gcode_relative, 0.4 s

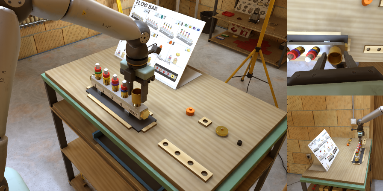R 557 124 136, 0 0 -100, 12 -99 0, 51. Base. Camera 83 -424 668, 54 59 -59, 74 -67 2

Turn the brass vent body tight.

G91 G1 X0.8 Y0.1 Z-0.8 A0.0 B0.0 C34.1 S51.4
